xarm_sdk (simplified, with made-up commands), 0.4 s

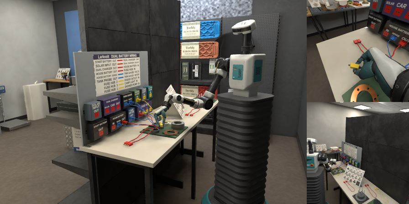R 591 -227 955, 19 50 -84, 91 -41 -4, 3, tips 15 34 124, 16 58 125, 7 45 62, -10 43 56, -22 42 51. Base. Camera 1450 1037 1453, -52 -83 -21, -84 54 -2
arm.set_servo_cartesian([590.5, -226.5, 955.0, -177.2, -32.4, 64.6])
arm.set_gripper_position(27)
arm.move_thumb(15.4, 33.7, 123.8)
arm.move_index(16.1, 58.3, 125.3)
arm.move_middle(6.9, 45.3, 62.5)
arm.move_ring(-9.9, 43.3, 55.7)
arm.move_little(-21.8, 41.7, 50.6)
base.move(0.0, 0.0, 0.0)

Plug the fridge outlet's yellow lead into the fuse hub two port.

arm.set_servo_cartesian([557.3, -262.8, 1034.7, -164.2, -38.2, 38.1])
arm.set_gripper_position(0)
arm.move_thumb(18.4, 59.4, 113.0)
arm.move_index(20.7, 32.4, 113.3)
arm.move_middle(6.9, 45.3, 62.3)
arm.move_ring(-10.1, 42.8, 55.9)
arm.move_little(-21.4, 41.7, 50.6)
base.move(-0.1, -0.1, 0.0)
